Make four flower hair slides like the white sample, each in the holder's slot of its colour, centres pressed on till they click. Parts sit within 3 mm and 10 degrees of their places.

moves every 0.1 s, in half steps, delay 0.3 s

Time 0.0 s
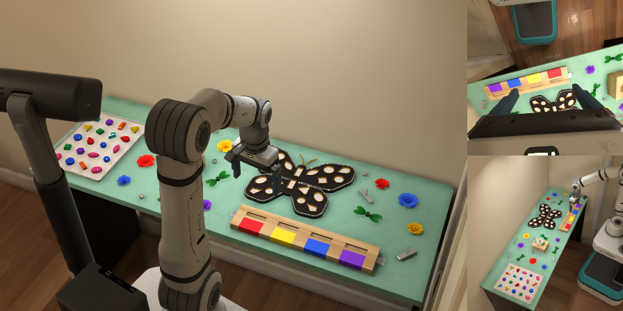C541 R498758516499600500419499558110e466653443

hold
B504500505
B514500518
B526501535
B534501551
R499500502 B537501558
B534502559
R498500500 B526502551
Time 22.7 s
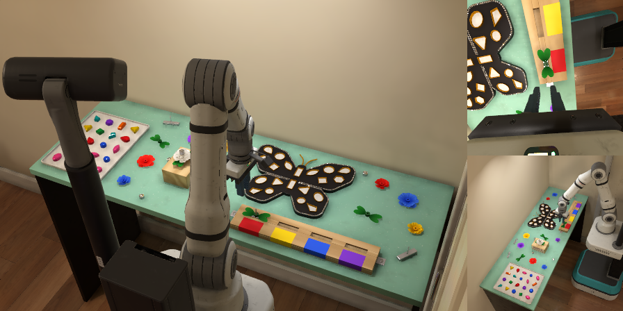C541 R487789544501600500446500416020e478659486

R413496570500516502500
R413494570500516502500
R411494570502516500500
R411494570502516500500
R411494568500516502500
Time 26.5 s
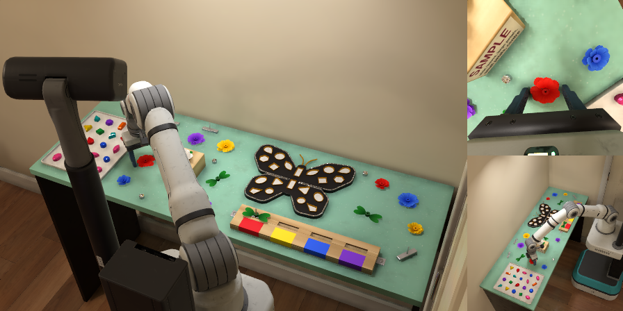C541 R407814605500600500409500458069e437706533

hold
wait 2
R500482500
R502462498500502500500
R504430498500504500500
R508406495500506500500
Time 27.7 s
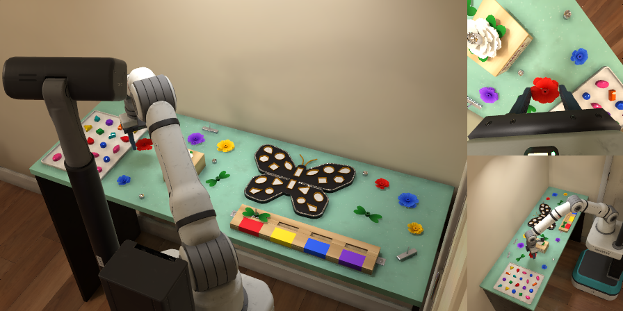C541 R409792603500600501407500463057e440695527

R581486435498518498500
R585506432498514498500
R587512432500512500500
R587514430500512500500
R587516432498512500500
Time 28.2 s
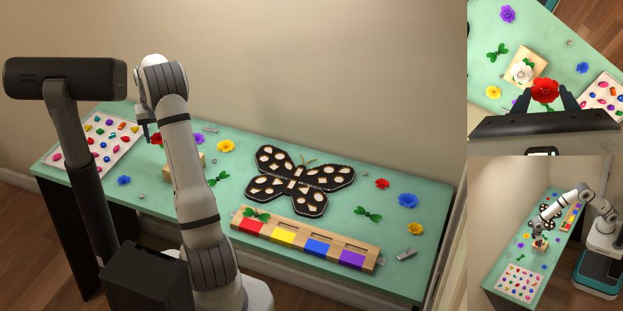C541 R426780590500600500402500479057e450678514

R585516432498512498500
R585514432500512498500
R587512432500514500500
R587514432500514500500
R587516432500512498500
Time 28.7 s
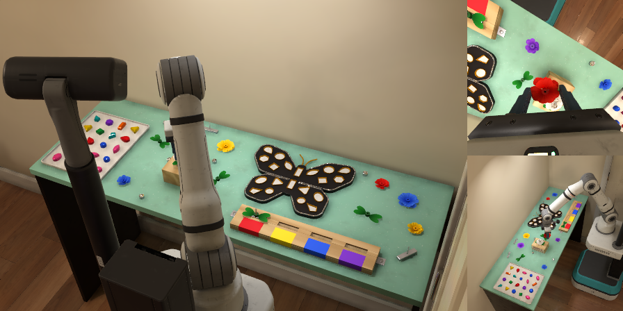C541 R449784572500600500401500490057e461668503

R585516430500512498500
R585514432498512500500
R587514432498512500500
R587516432500510498500
R583518433500510498500
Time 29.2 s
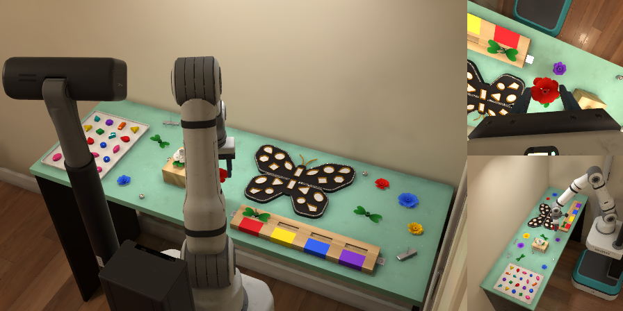C541 R472788555500600501400500502057e471662493

R574524442
R561530453500504498500
R539530470
R517528486500502500500
R504522498
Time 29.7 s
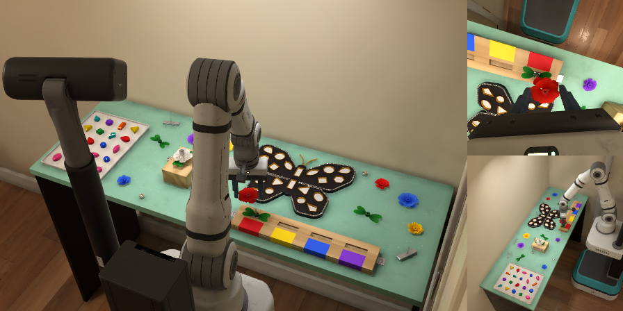C541 R492793540499600500400499509057e480659486

R502514500
hold
R500502500
hold
hold
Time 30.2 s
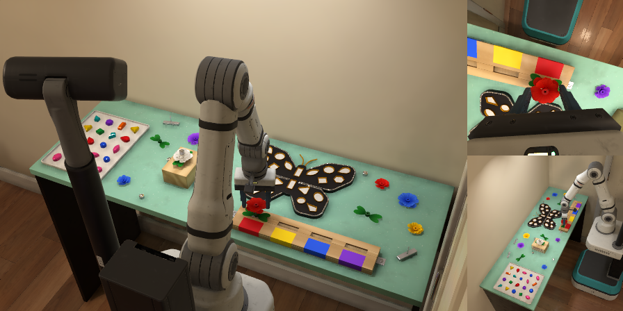C541 R498799536500600500401499511057e484661490

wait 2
R498502498
R498504498
R498504498
R500506500
R500508500
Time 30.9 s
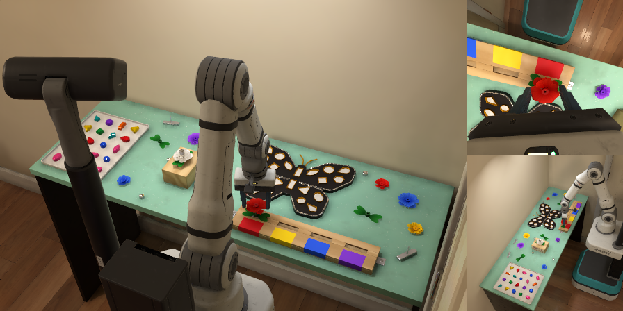C541 R497800536500600500401500511057e484661490

R500510500
R500510500
R500510500
R500510500
R500510500
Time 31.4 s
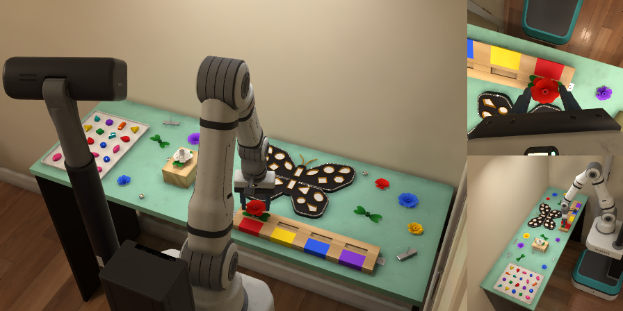C541 R497802536500600500401500511057e484662492

R500510500
R500510500
R500510498
R500510498
R500506500
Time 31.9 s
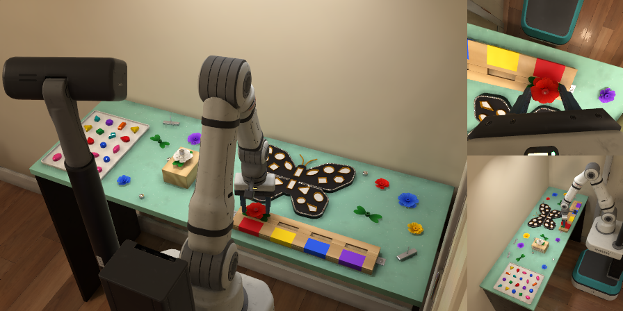C541 R497804536500600500401500511057e485663495

hold
R500500500
hold
hold
hold
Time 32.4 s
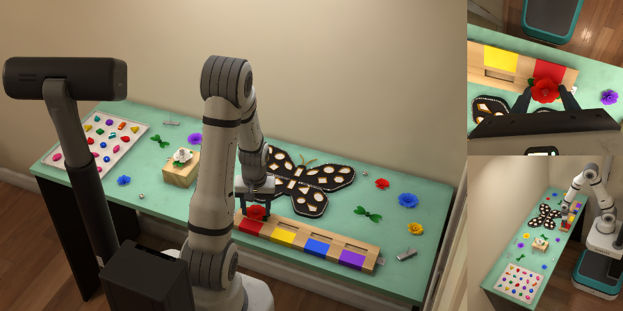C541 R497806536500600500401500511057e485664496

hold
hold
R500500500500500500510
R500500500498500500508
hold
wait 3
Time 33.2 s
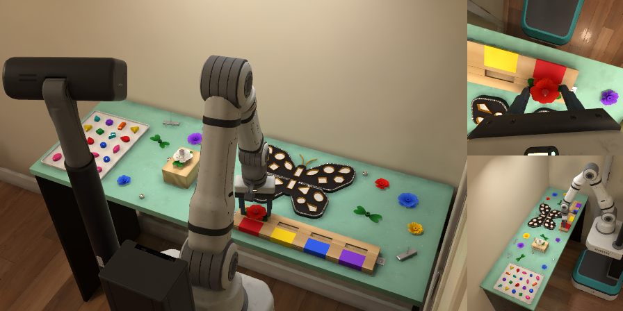C541 R497806535500600500401500511065e486664496

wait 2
R500482500
R504462502
R531450511502502498500
R563452521
R590470529500504500500
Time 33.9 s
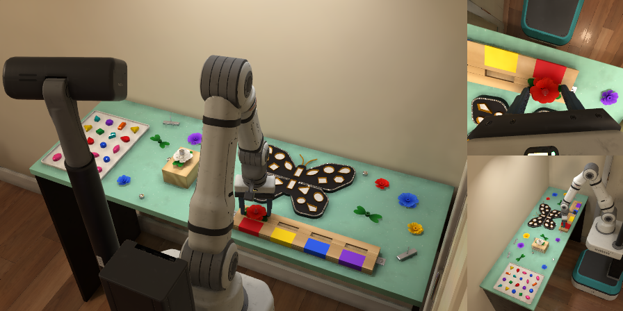C541 R497805536500600499401500511065e485664495

R602488533498504500488
R608502535498506500500
R608506535500506498500
R608508535500506498500
R607508537500506498500
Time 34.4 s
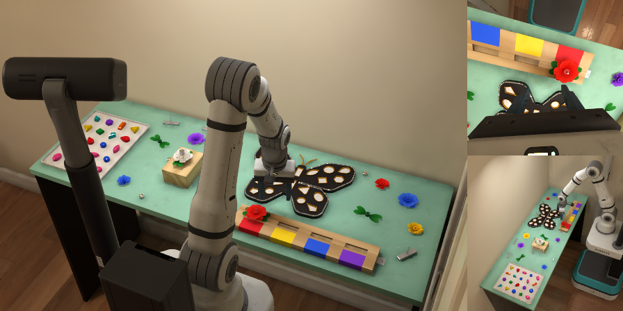C541 R514796541500600500401500513063e490663491

R609508537500506500500
R608508535500506500500
R608508535500504498500
R606508535500504498500
R606506535500506498500
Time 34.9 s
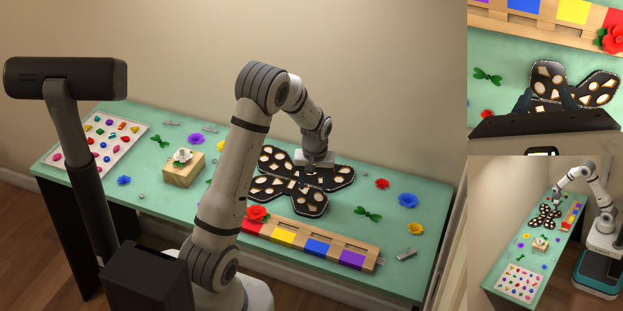C541 R542797551500600500402500519053e506672499

R608506535502506498500
R608508535502506498500
R606512535
R596516532500504500500
R579522528
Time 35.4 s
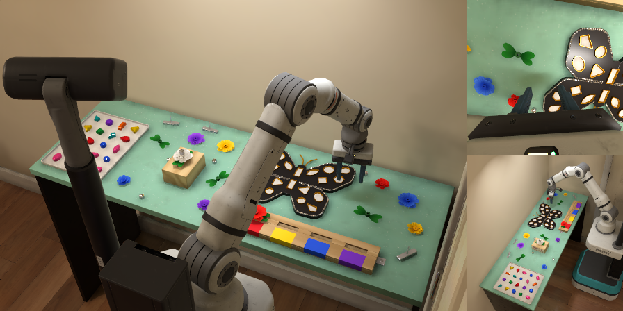C541 R571799561500600500403500523053e521685505

R552526517500502498500
R527526509
R508520503
R502512500
hold
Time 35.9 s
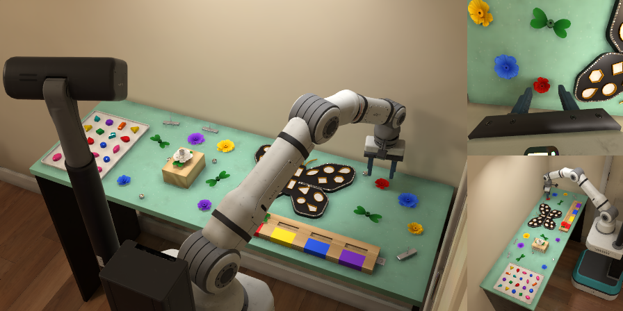C541 R593804568500600499403500526053e534703511

R500502500
hold
hold
hold
R500510500
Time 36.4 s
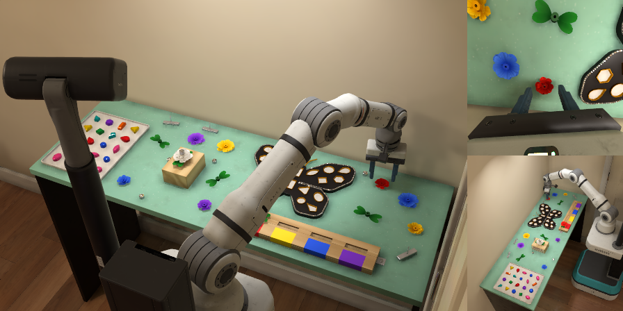C541 R594807569500600500403500526053e535706512

R502522502
R504528502
R502526502
R500518500
R500512500
hold
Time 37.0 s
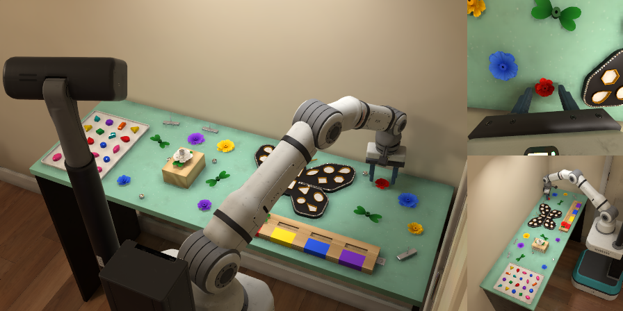C541 R595811569500600500403500526053e536708512

hold
R500498500502500500477
hold
hold
R500500500
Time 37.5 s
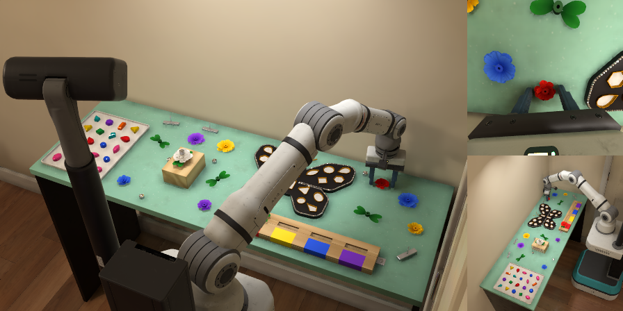C541 R595814569500600500403500526053e537710513

hold
hold
R496484498
R485466496
R456454485
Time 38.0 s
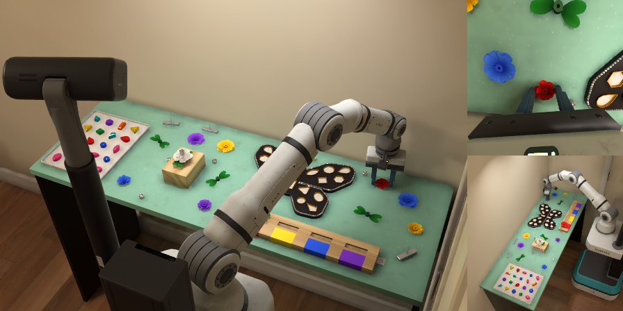C541 R595814569500600500403500526040e537710513

R425456474
R402464468
R396476467498500502500
R394482465498502502500
R394484465
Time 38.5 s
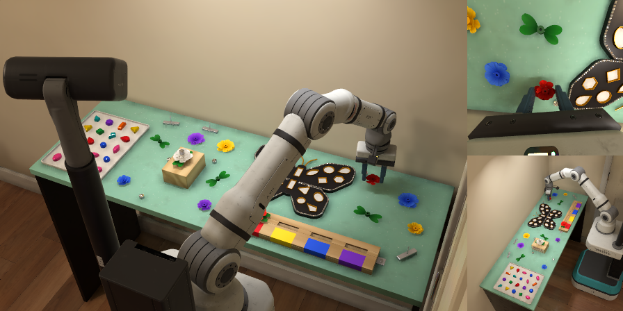C541 R584805566501600501404501526040e531698510

R394484465
R394484465
R394484465
R394484465
R396484465
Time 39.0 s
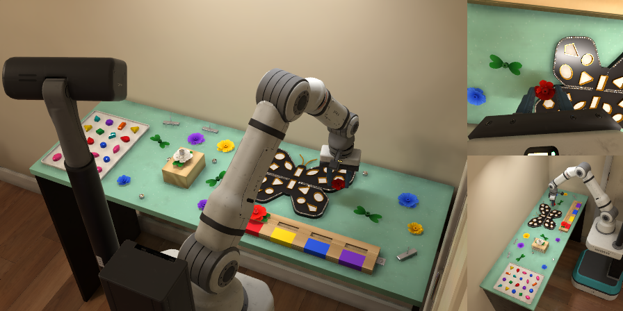C541 R556801556501600500404501527040e515680504

R396484465500500502500
R394484465
R394484465
R394486465
R396488465
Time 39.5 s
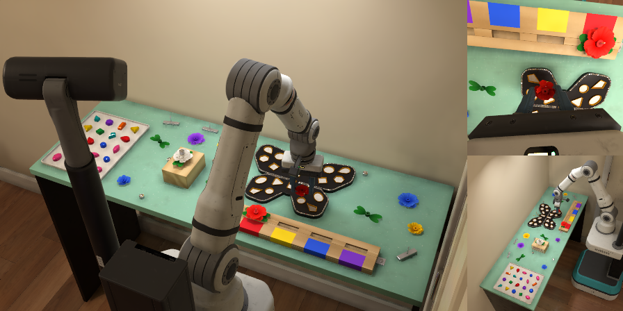C541 R529797546500600500404500527040e499668496

R406496470
R421504474
R448516483
R475524493
R494522499
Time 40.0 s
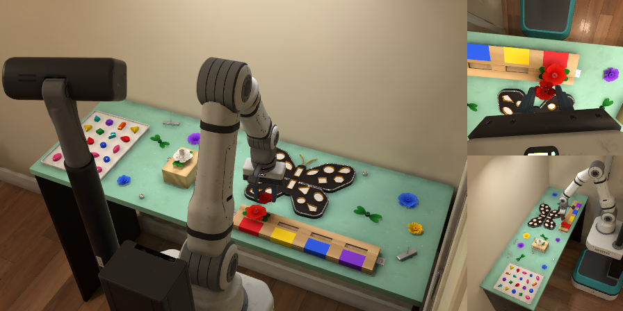C541 R502794537501600500404501527040e485660487

R500514500
R500506500
hold
R500500500
hold
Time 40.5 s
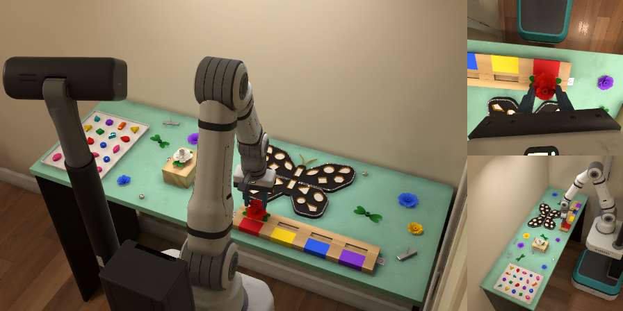C541 R497799536500600500404500527040e483661489

hold
R500500500
R500504498
hold
R500504500
R500502500
R500504500
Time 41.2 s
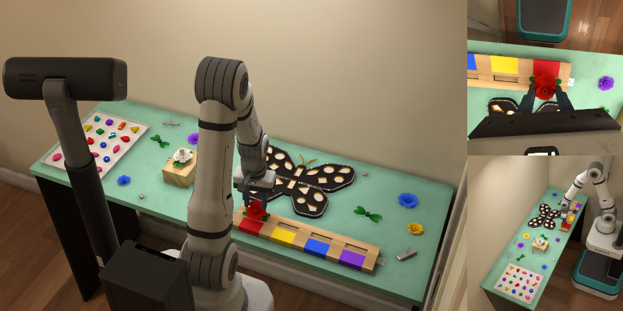C541 R497799536500600500404500527040e483661490

R500504500
R500508500
R500510500
R500510500
R500510500
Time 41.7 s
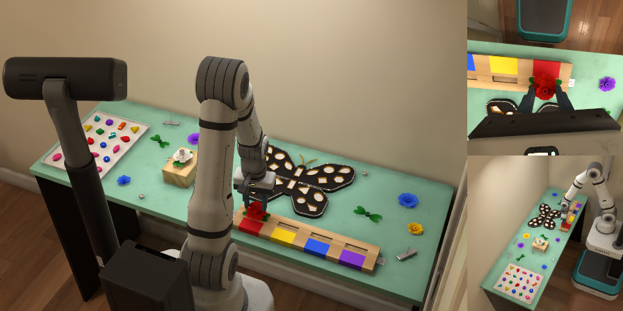C541 R497801535500600500404500527040e484662491

R500512500
R500510500
hold
hold
hold
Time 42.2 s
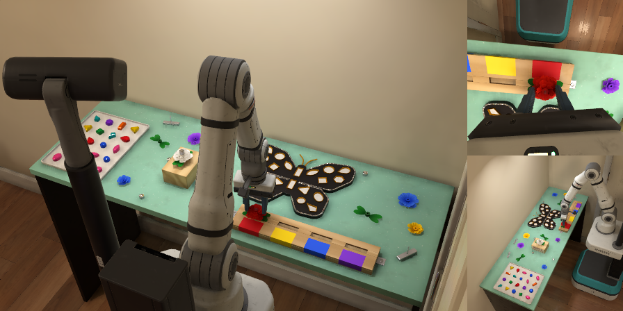C541 R497804536500600500404500527040e485663494

R500500500500500500510
R500500500500500500508
hold
hold
hold
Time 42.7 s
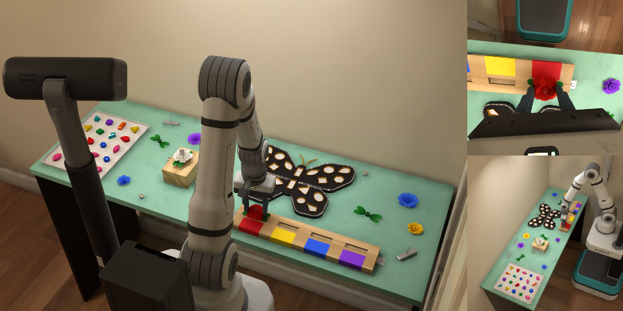C541 R497804536500600500404500527044e485663494

hold
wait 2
R500482500
R497466506
R484460534
R469466566500500500478
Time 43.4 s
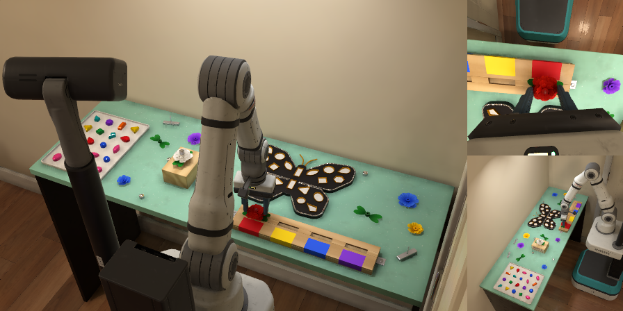C541 R497804536500600500404500527048e485663494

R459482587
R454498595
R454508597
R454510597
R454510597
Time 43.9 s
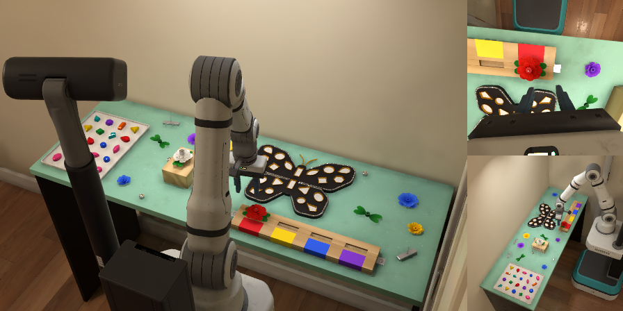C541 R490796550500600500404500527039e480662494

R452510598
R452512598
R454510597
R454512597502498500500
R456514593
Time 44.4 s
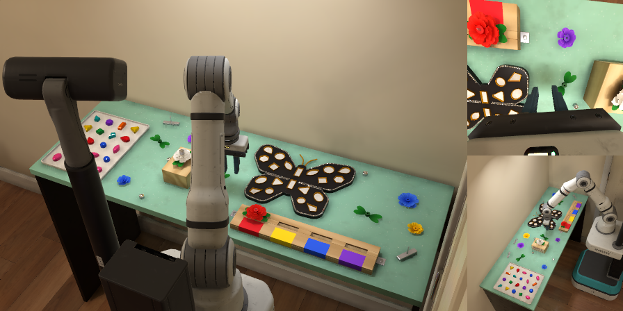C541 R479798573500600499404500527026e475672510

R461520583
R469524568
R480526542
R490526519
R498518504
